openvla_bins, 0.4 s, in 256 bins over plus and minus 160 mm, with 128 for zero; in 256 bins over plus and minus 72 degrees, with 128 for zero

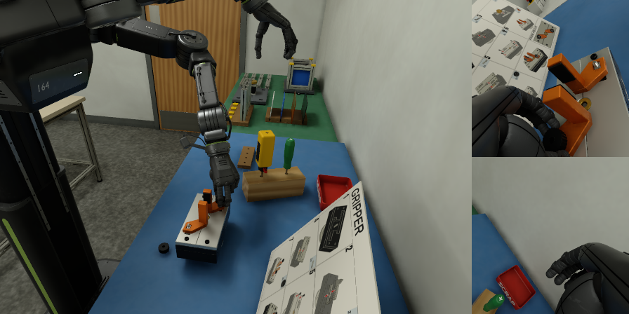R 94 -260 690, -1 86 51, 99 -5 12, 58, tips 12 4 105, 18 74 106, 3 75 106, -11 75 102, -23 77 91. L -42 108 714, -3 85 53, -37 -50 78, 24, tips 13 -23 104, 20 -59 105, 5 -60 105, -8 -34 48, -18 -34 43. Base. Camera 570, 3 -86 -51

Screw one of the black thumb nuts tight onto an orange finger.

128 128 129 128 128 128 185 128 128 128 128 128 128 128 128 128 128 128 128 128 128 128 129 127 127 130 65 89 70 127 128 128 129 127 128 128 130 128 128 128 135 128 130 134 128 128 128
